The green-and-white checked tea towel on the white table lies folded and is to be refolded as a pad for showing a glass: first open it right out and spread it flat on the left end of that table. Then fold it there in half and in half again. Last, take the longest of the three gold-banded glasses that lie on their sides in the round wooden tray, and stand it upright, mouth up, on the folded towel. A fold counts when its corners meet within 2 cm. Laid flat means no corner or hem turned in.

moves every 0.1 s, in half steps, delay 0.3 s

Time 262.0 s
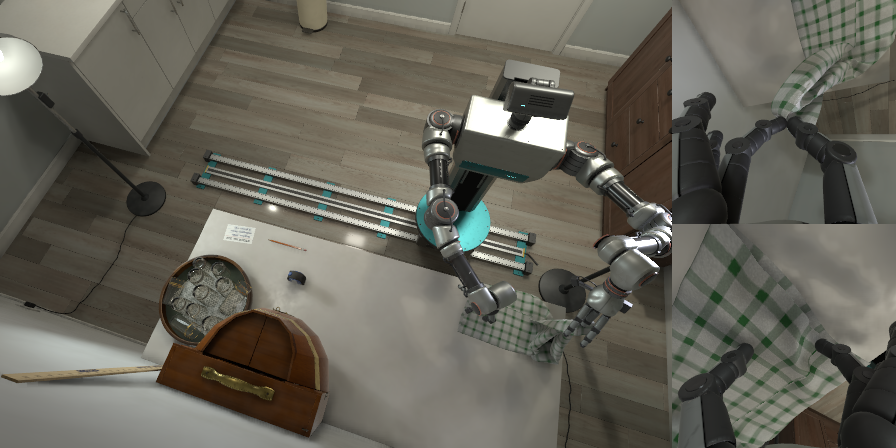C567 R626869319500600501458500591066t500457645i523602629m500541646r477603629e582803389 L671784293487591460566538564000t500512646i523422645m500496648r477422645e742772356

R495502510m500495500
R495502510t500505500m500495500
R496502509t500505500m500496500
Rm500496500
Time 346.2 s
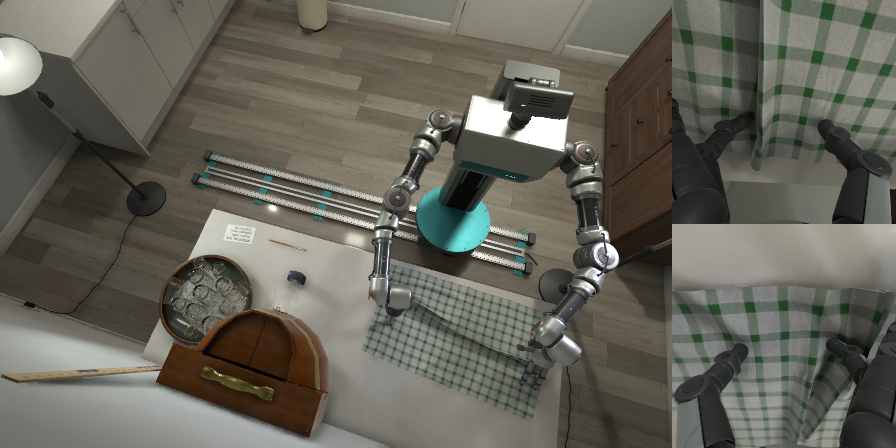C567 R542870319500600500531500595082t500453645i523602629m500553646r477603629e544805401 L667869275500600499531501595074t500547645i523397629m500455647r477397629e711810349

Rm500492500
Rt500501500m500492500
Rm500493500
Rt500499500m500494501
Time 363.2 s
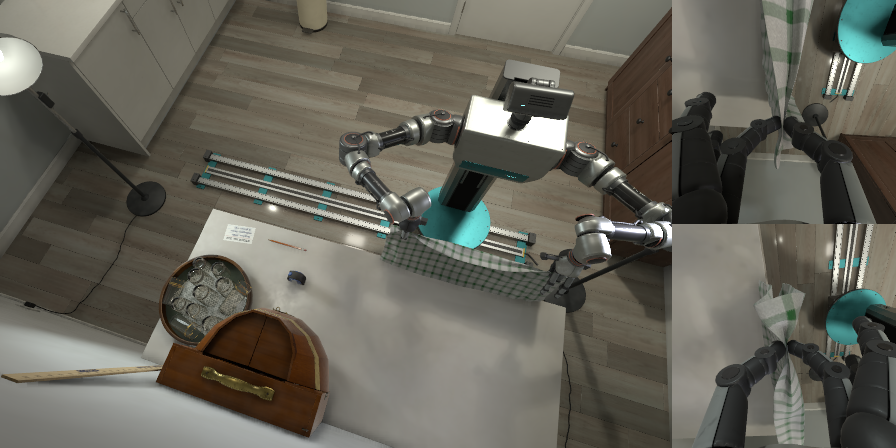C567 R553817381499600498531502595000t500493645i523578645m500510647r477578645e506782446 L677817340500600498531502595000t500508646i523422645m500491648r477422645e758780361

R499486503e500488507
L500496500
hold
hold
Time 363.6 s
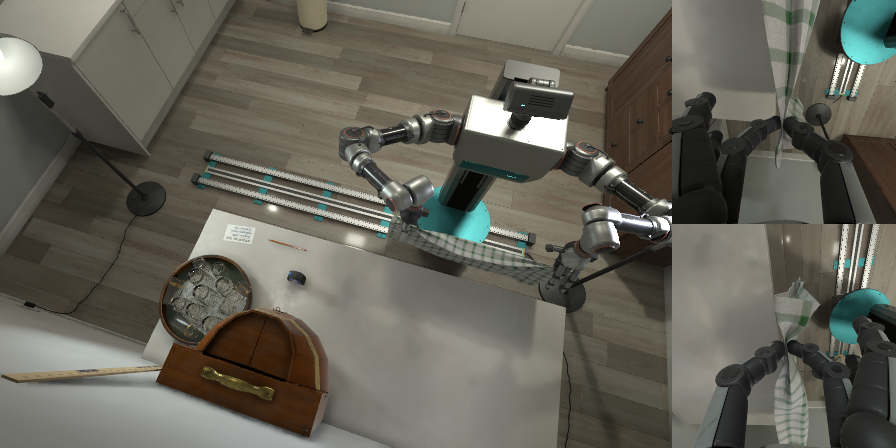C567 R552808383498600494531507595000t500493645i523578645m500510647r477578645e506777449 L677808342498600493531507595000t500508646i523422645m500491648r477422645e758776362

hold
hold
hold
hold
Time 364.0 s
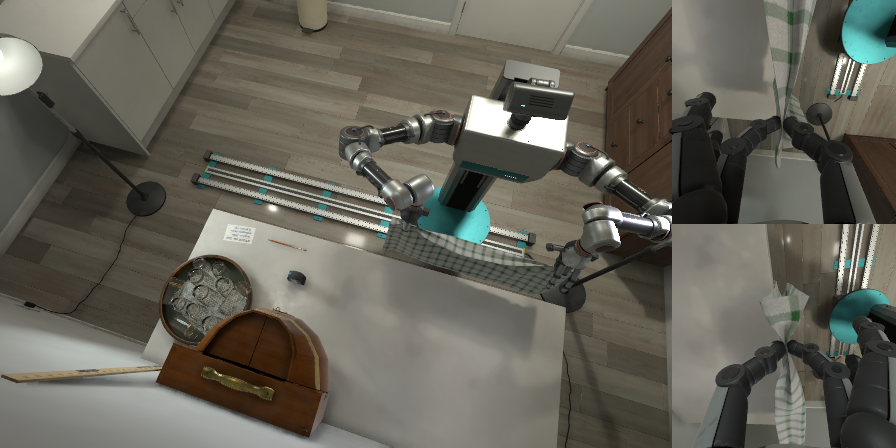C567 R552808383498600494531507595000t500493645i523578645m500510647r477578645e506777449 L677808341498600493531507595000t500508646i523422645m500491648r477422645e758776362

hold
hold
hold
hold
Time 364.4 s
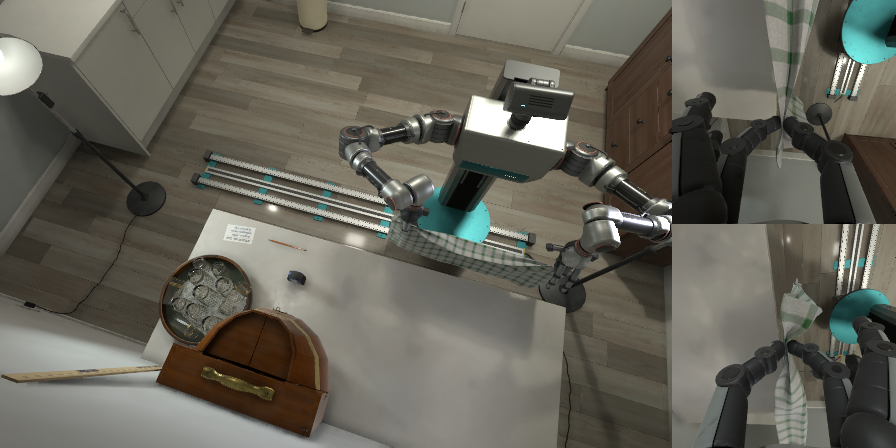C567 R552808383498600494531507595000t500493645i523578645m500510647r477578645e506777449 L677808341498600494531507595000t500508646i523422645m500491648r477422645e758776362

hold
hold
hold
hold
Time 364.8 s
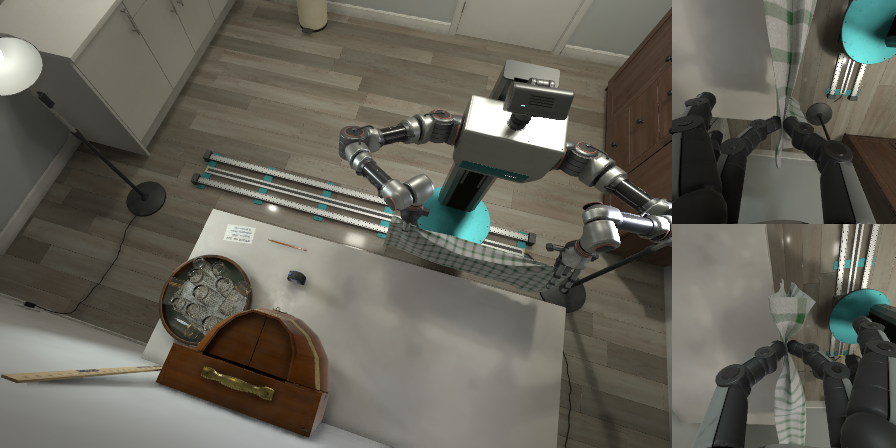C567 R552808383498600494531507595000t500493645i523578645m500510647r477578645e506777449 L677808341498600494531507595000t500508646i523422645m500491648r477422645e758776362

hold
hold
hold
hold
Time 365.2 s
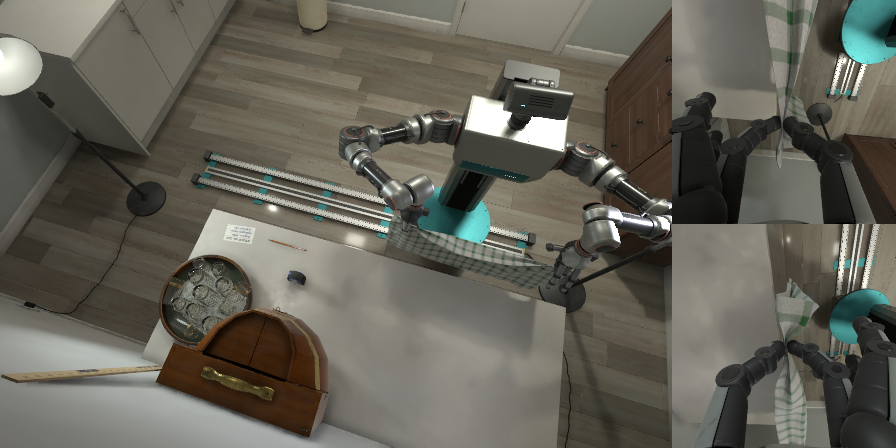C567 R552808383498600494531507595000t500493645i523578645m500510647r477578645e506777449 L677808341498600494531507595000t500508646i523422645m500491648r477422645e758776362

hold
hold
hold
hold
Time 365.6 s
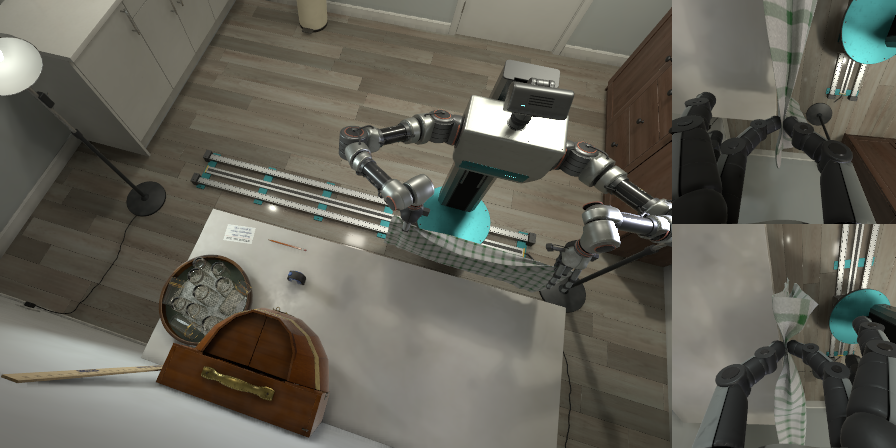C567 R552808383498600494531507595000t500493645i523578645m500510647r477578645e506777449 L677808341498600494531507595000t500508646i523422645m500491648r477422645e758776362

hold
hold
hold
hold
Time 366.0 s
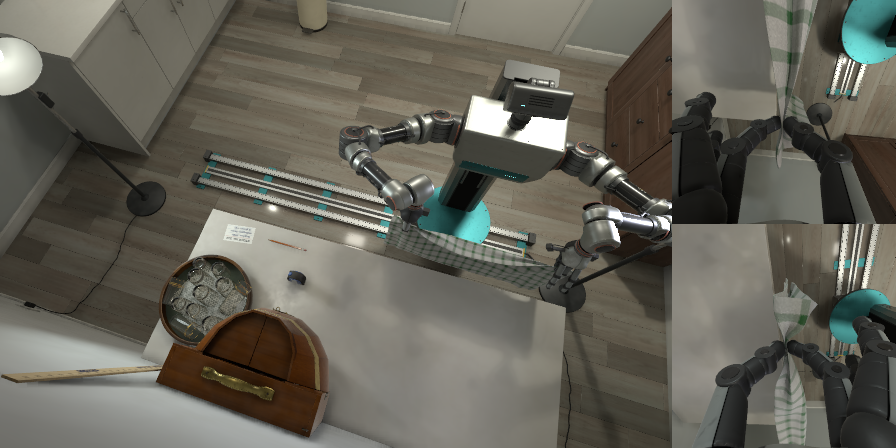C567 R552808383498600494531507595000t500493645i523578645m500510647r477578645e506777449 L677808341498600494531507595000t500508646i523422645m500491648r477422645e758776362

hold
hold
R500508500 L500510500
R500520500 L501520502
